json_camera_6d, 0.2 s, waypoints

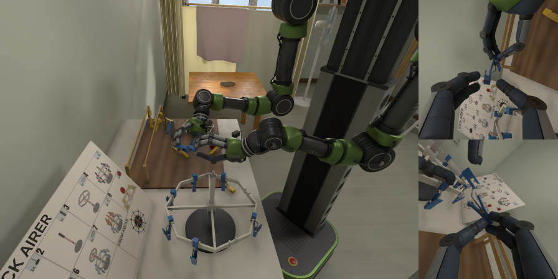R -108 19 828, -51 54 -67, -48 -82 -30, 0, tips 0 -10 145, 12 9 147, -12 1 144. L -30 33 769, -98 -1 17, 11 74 66, 28, tips 0 23 145, 12 -22 146, -12 -22 147. Base. Camera 662, 3 -81 -58
{"right": {"position": [-0.108, 0.019, 0.828], "rotation": [0.711, -0.171, -0.682, -0.485, -0.821, -0.300], "gripper": 0.000, "thumb": [0.000, -0.010, 0.145], "index": [0.012, 0.009, 0.147], "middle": [-0.012, 0.001, 0.144]}, "left": {"position": [-0.030, 0.033, 0.769], "rotation": [0.139, -0.669, 0.730, 0.106, 0.743, 0.661], "gripper": 0.028, "thumb": [0.000, 0.023, 0.145], "index": [0.012, -0.022, 0.146], "middle": [-0.012, -0.022, 0.147]}, "base": [0.000, 0.000, 0.000]}

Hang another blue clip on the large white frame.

{"right": {"position": [-0.108, 0.019, 0.828], "rotation": [0.711, -0.171, -0.682, -0.485, -0.821, -0.300], "gripper": 0.000, "thumb": [0.000, -0.005, 0.143], "index": [0.012, 0.000, 0.143], "middle": [-0.012, 0.001, 0.144]}, "left": {"position": [-0.042, 0.033, 0.770], "rotation": [0.149, -0.667, 0.730, 0.117, 0.745, 0.657], "gripper": 0.028, "thumb": [0.000, 0.023, 0.145], "index": [0.012, -0.022, 0.146], "middle": [-0.012, -0.022, 0.146]}, "base": [0.000, 0.000, 0.000]}
